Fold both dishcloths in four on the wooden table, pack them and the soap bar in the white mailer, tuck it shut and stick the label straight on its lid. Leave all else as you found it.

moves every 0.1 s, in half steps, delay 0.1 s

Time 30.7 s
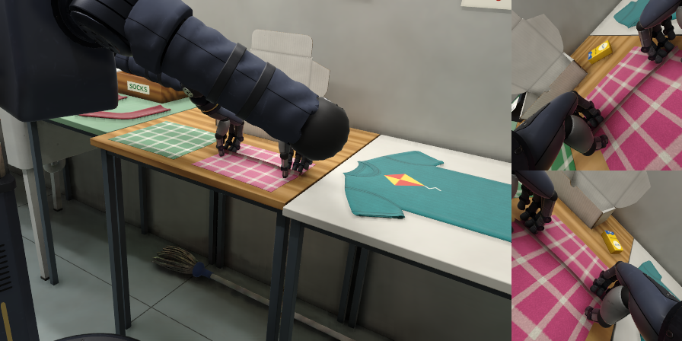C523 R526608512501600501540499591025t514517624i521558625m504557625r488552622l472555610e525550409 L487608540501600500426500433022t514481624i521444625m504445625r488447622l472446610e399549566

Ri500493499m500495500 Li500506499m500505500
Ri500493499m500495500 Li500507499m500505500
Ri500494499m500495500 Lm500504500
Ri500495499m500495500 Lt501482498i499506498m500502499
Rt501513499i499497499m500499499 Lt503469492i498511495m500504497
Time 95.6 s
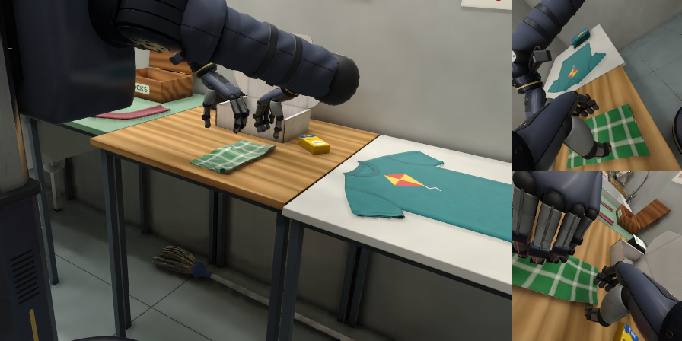C523 R511595546500600500442501581045t515517624i521577625m504577625r488578622l472579609e537538450 L477583531499600495405500530067t515494624i521413625m504413625r488412622l472410609e379530565

R466508484500562500500 L418446597491462506500
R462510485500564500500 L418452597490458506500
R460510486500566500500 L421458598490454506500
R460510486500566500500 L423464599490450506500
R461508488501566502500 L423470599488448507500
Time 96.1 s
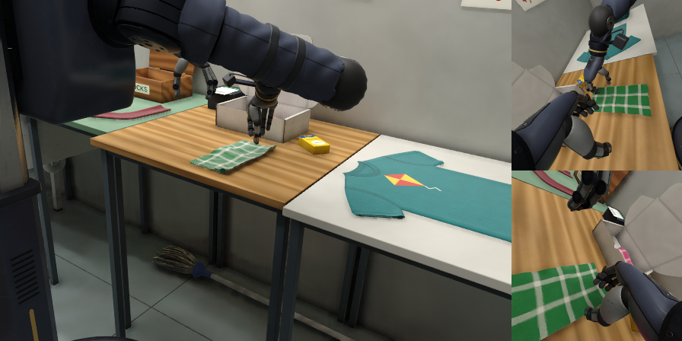C523 R502598542500600499491501600045t515517624i521577625m504577625r488578622l472579609e538539445 L458572554498599486400497494067t515494624i521413625m504413625r488412622l472410609e357523567

R461510488500566500500 L425472599488446507500e429476485
R463512487500568500500 L424472601488446507500e438474484
R468512489500568500500 L424472601488446507500e444474483
R473516491499562498500 L429476593490450506500
R478524494499540498500 L456484558495470504500
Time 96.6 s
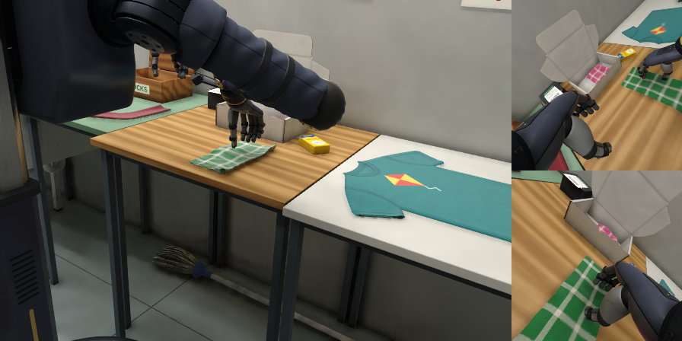C523 R492601539499600501554500584045t515517624i521577625m504577625r488578622l472579609e529553453 L435563583504596473418488444067t515494624i521413625m504413625r488412622l472410609e336516562

R484534493497518499500 L486494519498490501500
R493540494
R499538496 L503500497
R500524500 L500500500501500502500
R497512499
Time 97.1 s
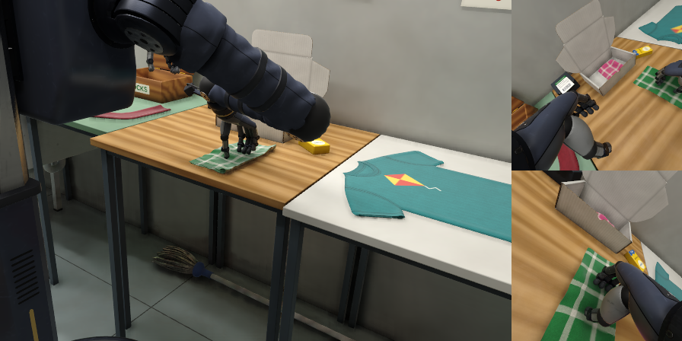C523 R490608538500600500561500579045t515516624i521577625m504577625r488578622l472579609e525558454 L434563585505596473421487440067t515494624i521413625m504413625r488412622l472410609e335516561

hold
L503502501
Ri501500501m500500501
Rt502501500
Rt501505500i500496500m500496500r500495500l500495500
Ri500495500m500495500
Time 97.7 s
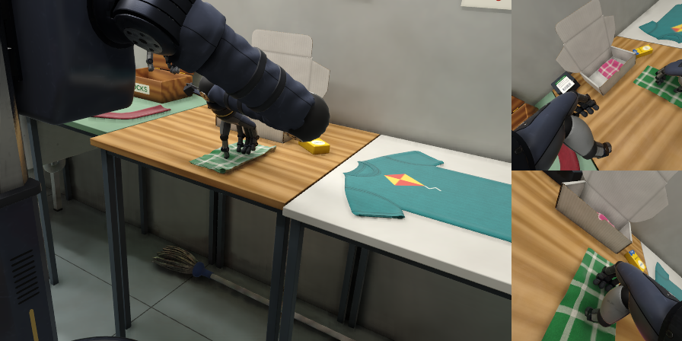C523 R490608538500600500561500579045t514516624i521576626m504576625r488577622l472579609e525558454 L433563585504596473421487440067t515494624i521413625m504413625r488412622l472410609e335516561

Ri500494500r500495500l500495500
Rt501505500i500495500m500495500r500495500l500495500
Rt501505500i500494500m500496500r500495500l500495500
R501512497t501505500i500494500m500496500r500495500l500495500
Rt501505500i500494500m500496500r500495500l500495500
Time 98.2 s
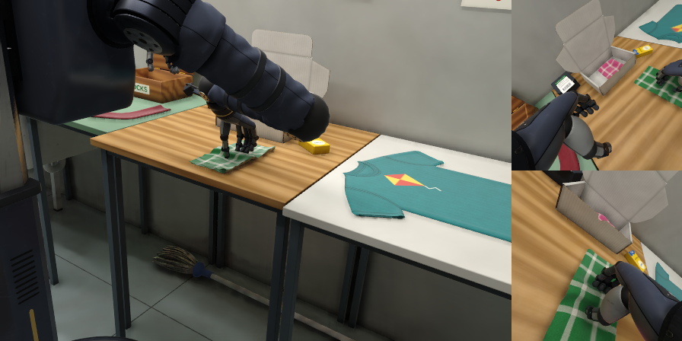C523 R489608538500600500561500579036t514519624i521571626m504570625r488570622l472571609e525558454 L433563585504596473421487440067t515494624i521413625m504413625r488412622l472410609e335516561

Rt501506500i500494500m500496500r500495500l500495500
Rt501506500i500494500m500496501r500495500l500495500
Rt501506500i500494500m500496501r500495500l501495500
Rt501507500i500493500m500495500r500495500l501495500
Rt501507500i500493500m500494500r500494500l500495500
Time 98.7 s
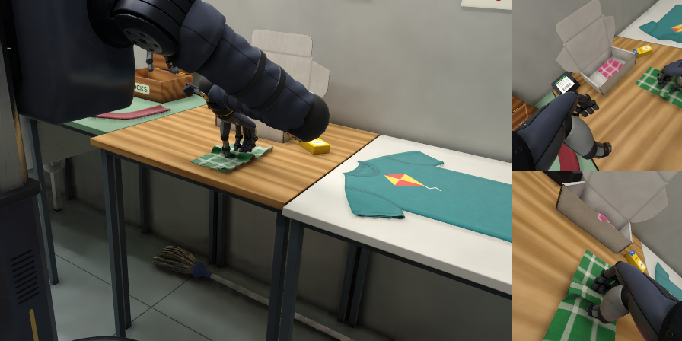C523 R489608538500600500561500580025t514524625i521563626m504564626r488562622l472563609e525558454 L433563585504596473421487440067t515494624i521413625m504413625r488412622l472410609e335516561

Rt500507500i500493500m500494500r500494500l500495500
Rt500508499i500492499m500495500r500494500l500495500
Rt500508499i500492499m500494500r500494500l500495500
Rt500508500i500493499m500495500r500494500l500495500
Ri500494499m500495500r500494500l500495500
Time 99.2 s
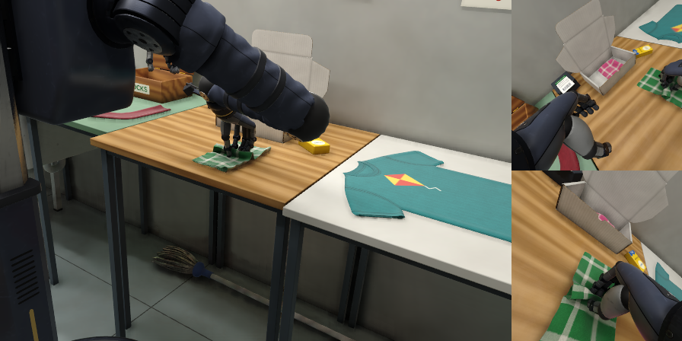C523 R489608538500600500561500580006t514532625i521552626m504554625r487552622l472555609e525558454 L433563585504596473421487440067t515494624i521413625m504413625r488412622l472410609e335516561

Rt501501500m500495500l500495500
Rm500494500
R504514499500500500500t501512497i500495498m500498499
Rt503526492i499489496m501496497
Rt504537484i498483492m501494495
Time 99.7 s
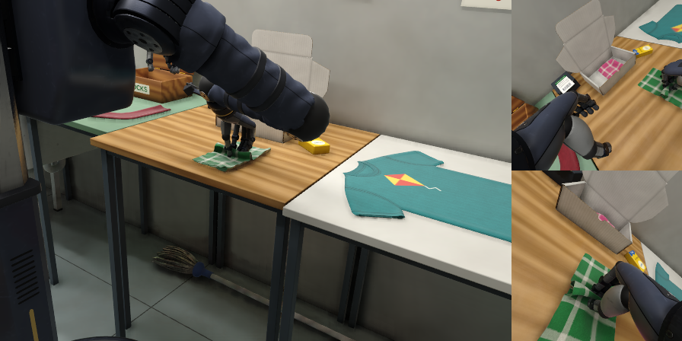C523 R489608538500600500561500580002t514531625i521549625m504549626r487547622l472549609e525558454 L433563585504596473421487440067t515494624i521413625m504413625r488412622l472410609e335516561

Rt505538482i497481491m501491495
hold
hold
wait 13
R502504499
R503490503e505488507
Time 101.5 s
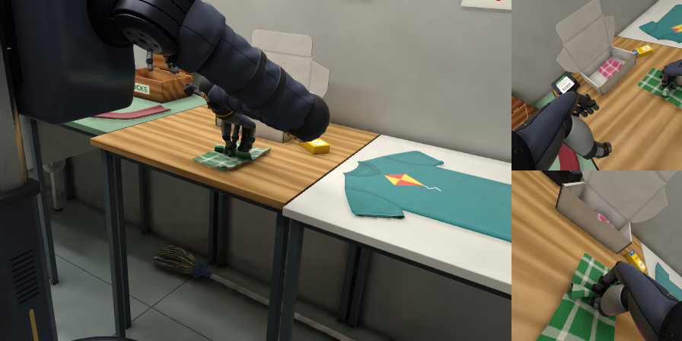C523 R489608538500600501561500579000t515535625i522550626m505552626r487548622l472549609e525558454 L433563585504596473421487440067t515494624i521413625m504413625r488412622l472410609e335516561

R508468510
R510442515i497480490
R513430521
R517428528
R525428535
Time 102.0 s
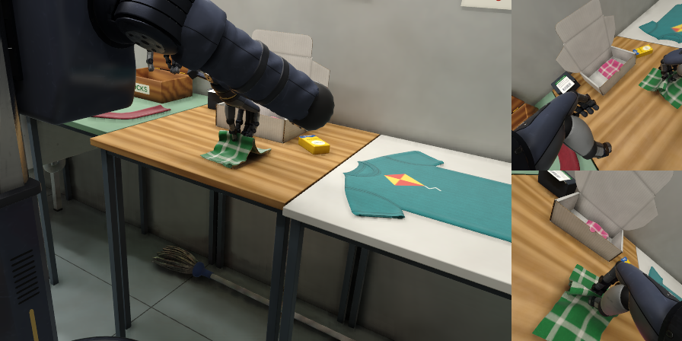C523 R492595542500600500561500579000t515536625i522550626m505552626r487548622l472549609e527553457 L433563585504596473421486440067t515494624i521413625m504413625r488412622l472410609e335516561

R530430544e507458529
R532430548
R532432548
R517454528
R495490493
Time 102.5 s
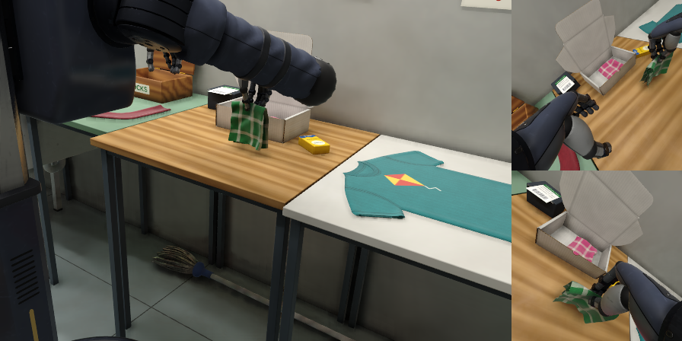C523 R500577553500600500561500580000t515536625i522550626m505552626r487548622l472549609e528543465 L434563585504596473421486440067t515494624i521413625m504413625r488412622l472410609e335516561

R477524464
R469542448
R466548447
R467552449e502526471
R467554450e500524474
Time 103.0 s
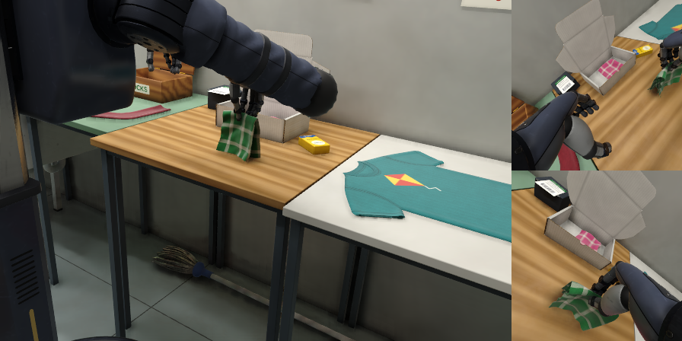C523 R493585543500600500561500580000t515536625i522550626m505552626r487548622l472549609e528547461 L434563585504596473421486440067t515494624i521413625m504413625r488412622l472410609e335516561

R467554450
R467552450
R467552450
R468554452
R467554450
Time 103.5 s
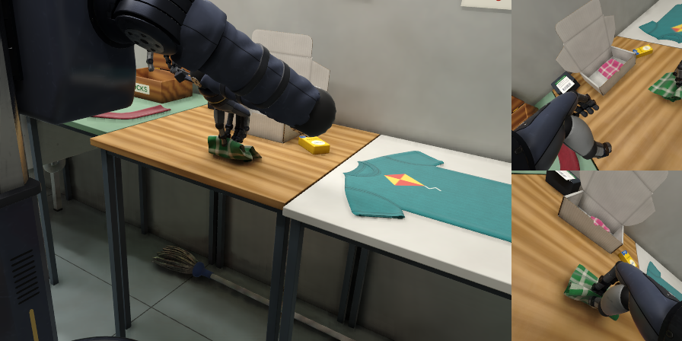C523 R484599530500600500561500580000t515536625i522550626m505552626r487548622l472549609e527555453 L434563585504596473421486440067t515494624i521413625m504413625r488412622l472410609e335516561

R475542463
R488520481
hold
R500502500498500501500
hold
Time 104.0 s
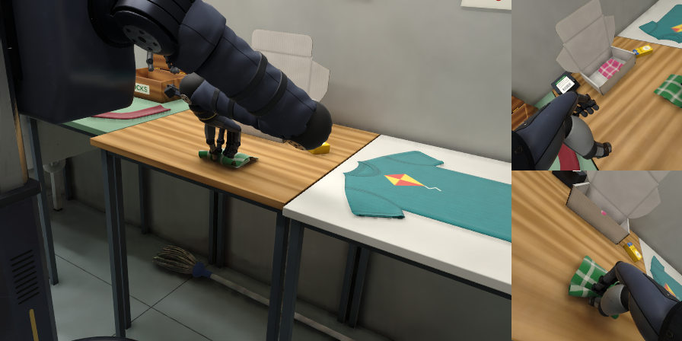C523 R480606523500600500561500579000t515536625i522550626m505552626r487548622l472549609e526560449 L433563585504596473421486440067t515494624i521413625m504413625r488412622l472410609e335516561

hold
R506468510500482500500e520470503
R511436523500462500500e536446503
R514422531500456500500e538438502
R512428530500456500500
